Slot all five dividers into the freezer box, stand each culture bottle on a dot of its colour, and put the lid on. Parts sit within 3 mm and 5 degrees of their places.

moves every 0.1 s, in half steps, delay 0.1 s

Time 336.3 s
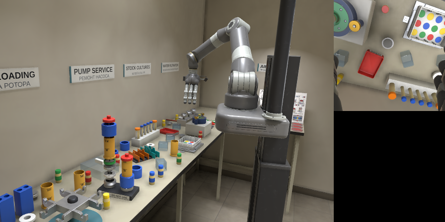C513 R544574690500600500478500402152t500408676i530590678m500590678r470590678e594465614

hold
Ri500503499r500503499
Ri500513494r500513494
Ri500520490r500520490
Ri500528482r500528482
Ri500522485r500522485
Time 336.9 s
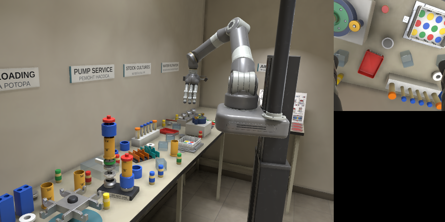C513 R544574690500600500478500402152t500408676i530605672m500590678r470605672e594465614

Ri500515489r500515489
Ri500508494r500508494
hold
Rt500501500m500499500
Rt500509500m500491500
Rt500512500m500488500
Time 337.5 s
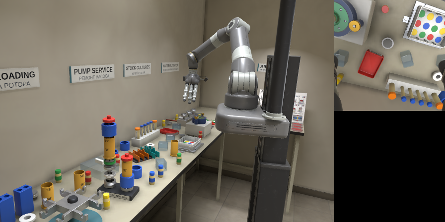C513 R544574690500600500478500402152t500407676i530625657m500590678r470625657e594465614

Rt500511500m500489500
Rt500509499m500490499
Rt500508499m500489499
Rt500507500m500489500
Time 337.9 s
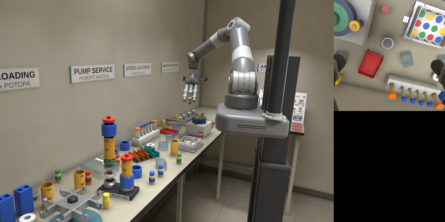C513 R544574690500600500478500402133t500420676i530625657m500576679r470625657e594465614

Rt500507500m500488500
Rt500507500m500488500
Rt500507500m500488500
Rt500508500m500488500
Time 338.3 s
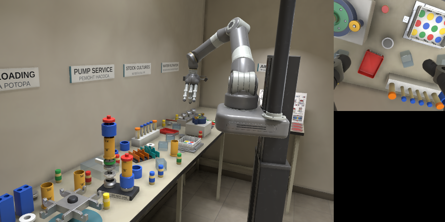C513 R544574690500600500478500402110t500428676i530625657m500562678r470625657e594465614

Rt500508500m500488500
Rt500509500m500488500
Rt500510500m500488500
Rt500510500m500488500
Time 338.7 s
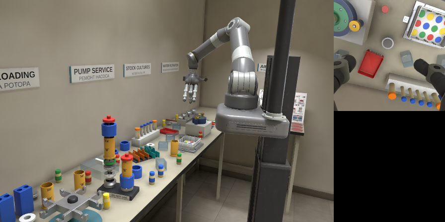C513 R544574690500600500478500402088t500437676i530625657m500548678r470625657e594465614

Rt500510500m500488500
Rt500509500m500488500
Rt500511500m500488500
Rt500511500m500488500
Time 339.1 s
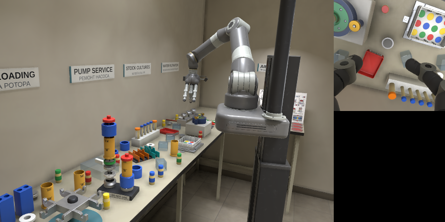C513 R544574690500600500478500402063t500447676i530625657m500534678r470625657e594465614

Rt500512500m500488500
Rt500512500m500489500
Rt500513500m500495500
Rt500513500m500496500
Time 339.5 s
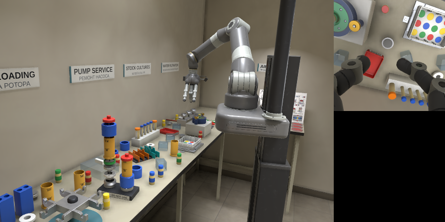C513 R544574690500600500478500402037t500459676i530625657m500520678r470625657e594465614

Rt500513500
Rt500514500m500498500
Rt500502499m500497499
Rt500506497i500498502m500489496r500498502
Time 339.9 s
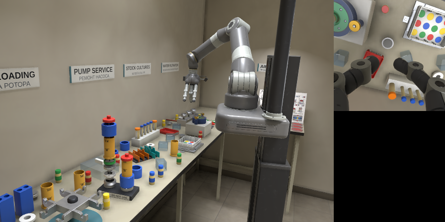C513 R544574690500600500478500402019t500474677i530625657m500516678r470625657e594465614

Rt500506499i500500499m500499500r500500499
Rt500506499i500499501m500495499r500499501
Rt500509498i500496503m500491496r500496503
Rt500501501i500502498m500504501r500502498
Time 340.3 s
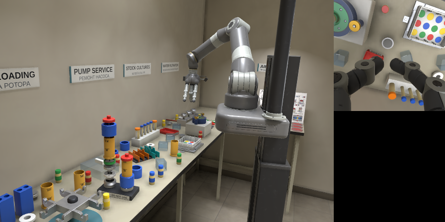C513 R544574690500600500478500402008t500480675i530622659m500511677r470622659e594465614

Rt500501501i500503497r500503497
hold
hold
hold
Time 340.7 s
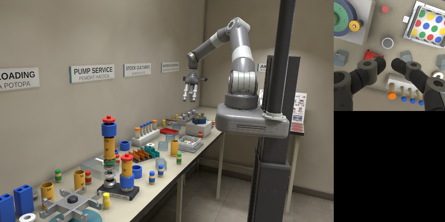C513 R544574690500600500478500402008t500482675i530624657m500514678r470624657e594465614

R498500499
R493500495
R487500490498502499500
R480500485
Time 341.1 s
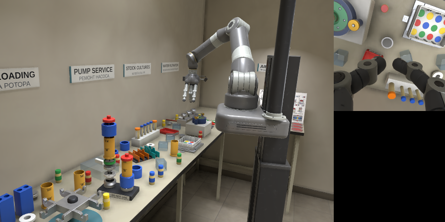C513 R543574689500600500478500402009t500483676i530625657m500515678r470625657e593464614

R475500483498504499500e476492494
R470498479498504499500e471490492
R463498474499504497500e471490492
R459498470497506497500e467490491
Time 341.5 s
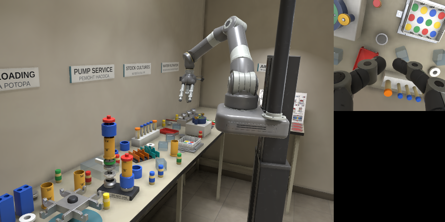C513 R537574685501600498475499403009t500483676i530625657m500515678r470625657e589463613

R456498464497508497500e463488489
R452498460497508497500e461486484
R449496457496508498500e459486483
R447494452496508498500e458486480
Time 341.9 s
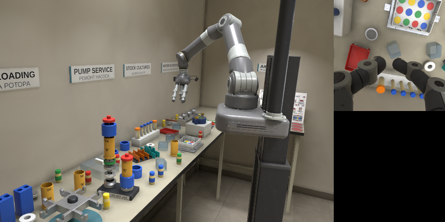C513 R527574676503600496469497405009t500483676i530625657m500515678r470625657e581460611

R447494450497508497500e458484476
R447492445497510497500e457484473
R446492443499512497500e457484469
R444490442499512497500e457484467
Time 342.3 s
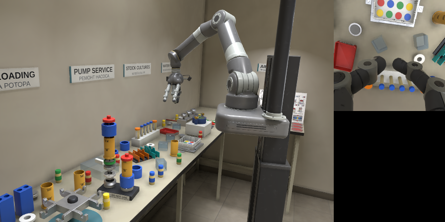C513 R515572664505600494462496407009t500483676i530625657m500515678r470625657e571457605

R446490438497512497500e460484466
R448488437498514499500e463484463
R452488434498514499500e465482459
R454486433499514497500e467484460
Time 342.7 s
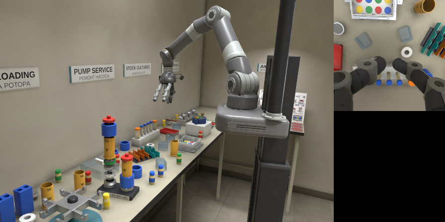C513 R503570651506600493453496412009t500483676i530625657m500515678r470625657e563453597

R453484435498514499500e471484460
R458486435498514499500e474484459
R460484435498514499500e478486458
R462484434497514501500e483486458
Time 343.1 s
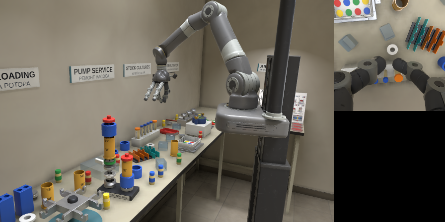C513 R494566635506599491443496418009t500483676i530625657m500515678r470625657e556449588

R465484438499512502500e485486459
R469484439499512502500e488488460
R472486443497514501500e491490464
R475486446497512501500e492490466
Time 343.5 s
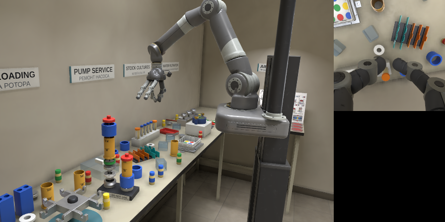C513 R486563621504599490435495424009t500483676i530625657m500515678r470625657e553446578

R476484449497512501500e496490468
R481486451497510501500e497490471
R484488456497510501500e500492474
R486490462497510501500e500494478
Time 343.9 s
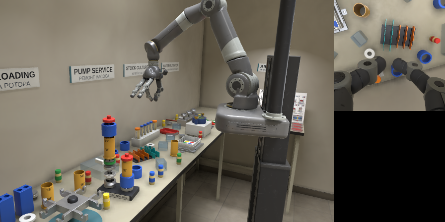C513 R481560610502599488428493430009t500483676i530625657m500515678r470625657e552444571

R488492467497506501500e501494481
R490492472497506501500e502494484
R492492477497506501500e501496487
R492494482
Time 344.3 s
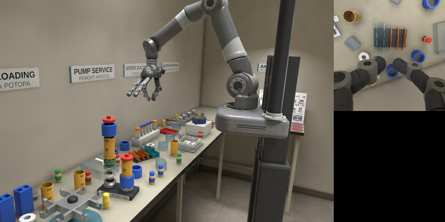C513 R479558603500599487424492435009t500483676i530625657m500515678r470625657e552443566

R495496487499502502500
hold
hold
R500500500
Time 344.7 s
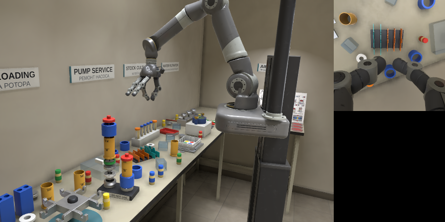C513 R478557601499599486424491436009t500483676i530625657m500515678r470625657e553442565

hold
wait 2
R500506500e498508499
R500518500e498520499
R500532500e498532499
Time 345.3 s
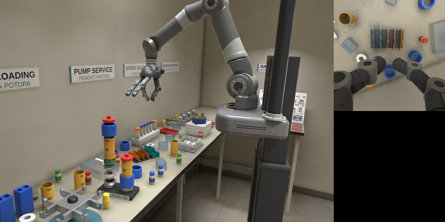C513 R478558600499599486424491436009t500483676i530625657m500515678r470625657e553443565

R500542500e497540501
R500550500e497544503
R502550501e497544503
R502544501e497542501
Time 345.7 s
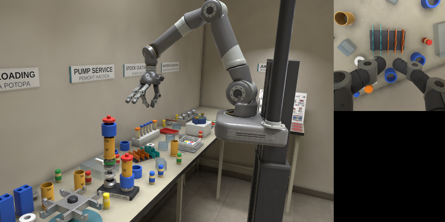C513 R478569601499599486424491436009t500483676i530625657m500515678r470625657e552451565

R500540500e500540500
R500540500e500540500
R500538500e500540500
R501538498e500540500
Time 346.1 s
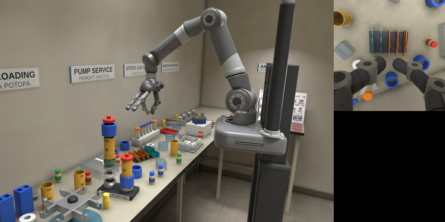C513 R478578601499599486424491436009t500483676i530625657m500515678r470625657e552460565

R500538500e500540500
R500538500e500540500
R500540500e500540500
R500540500e500540500
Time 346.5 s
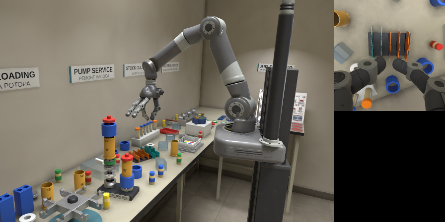C513 R478587601499599486424491436009t500483676i530625657m500515678r470625657e552469565

R500538500e500540500
R500538500e500540500
R500534500e503540499
R500526500e505536498
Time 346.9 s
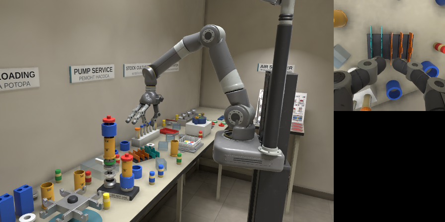C513 R478595601499599486424491436009t500483676i530625657m500515678r470625657e552478565

R500514500e503522497
hold
R500500500
hold
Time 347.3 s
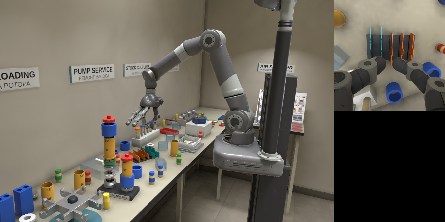C513 R478598600499599486424491436009t500483676i530625657m500515678r470625657e553483564

hold
hold
R505516504
R511534511
R516554520
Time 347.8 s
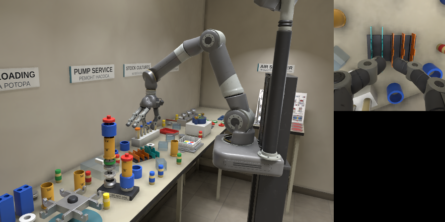C513 R479600601499599486424491436009t500483676i530625657m500515678r470625657e552483565

R519570523
R520576526
R520572524501498498500
R516556518
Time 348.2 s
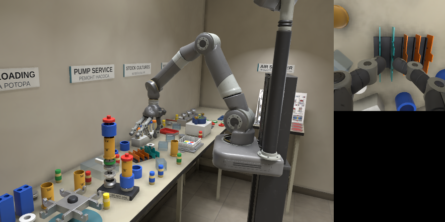C513 R483616606500599486424491436009t500483676i530625657m500515678r470625657e548486570

R509538510
R505518504
hold
hold
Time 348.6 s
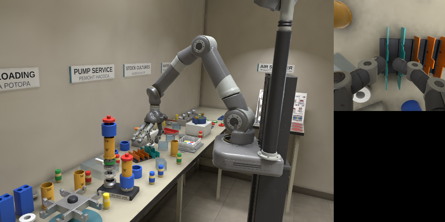C513 R484623608501599486424491435009t500483676i530625657m500515678r470625657e544489574

hold
R499522502
R499542502
R499548502499500502500
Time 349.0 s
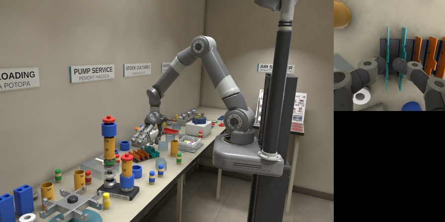C513 R485626609501599486424492435009t500483676i530625657m500515678r470625657e543490575

R500538500
R500522500
hold
hold
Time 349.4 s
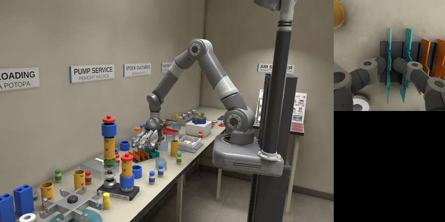C513 R484633609500599486424491435009t500483676i530625657m500515678r470625657e540493578

hold
hold
Rt500504500m500496500
hold
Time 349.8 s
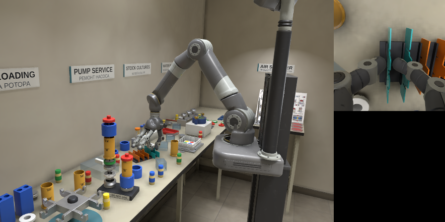C513 R484633609500599486424491435009t500483676i530625657m500515678r470625657e540493578

Rt500505500m500495500
Rt500505500m500495500
Rt500504500m500495500
Rt500502499m500496498
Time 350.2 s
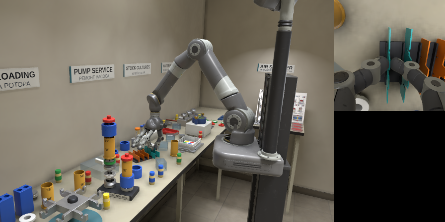C513 R484633609500599486424491435000t500488676i530625657m500510678r470625657e540493578

Rt500507496i500495504m500487493r500495504
Rt500513493i500493506m500478488r500493506
Rt500516492i500493506m500476487r500493506
Ri500492506r500492506
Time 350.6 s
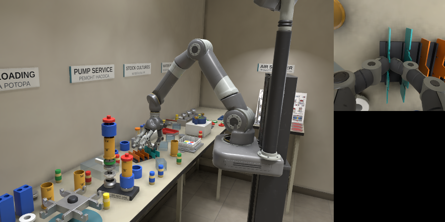C513 R484633609500599486424491435000t500489675i530620661m500508677r470620661e540493578

Ri500492506m500477488r500492506
Ri500492506r500492506
R500496500i500492505r500492505
R500478500i500492505r500492505
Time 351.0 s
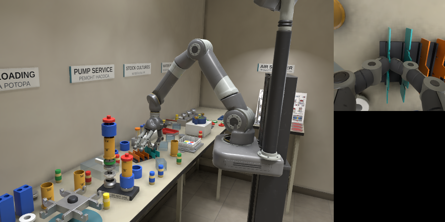C513 R484633609500599486424491435000t500489675i530611668m500508677r470611668e540493578

R502458501i500492505r500492505
R507440505500502500500i500492505r500492505
R516430513500508500500i500492504r500492504
R540426530499526497500
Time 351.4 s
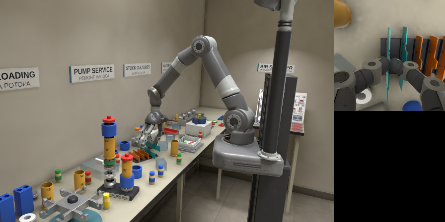C513 R485622610499599486423490436000t500489675i530602673m500508677r470602673e544490575

R564428549497546497500
R579438561496558498500i500497501r500497501
R587450567494564498500
R593464569494566498500
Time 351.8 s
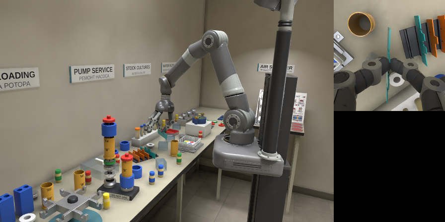C513 R500607621495599486406490469000t500489675i530596676m500508677r470596676e556483570

R595480572496566498500
R595504572496566498500
R590526570496564500500
R579544561496554500500
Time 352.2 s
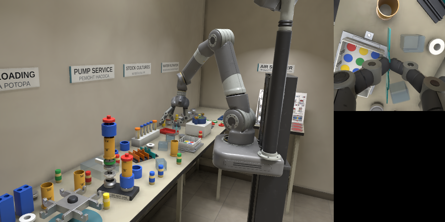C513 R520605637488598486402491520000t500489675i530595676m500508677r470595676e563481572

R566550549498540499500
R548542535500522500500
R532530522502508501500
R515516511503502499500
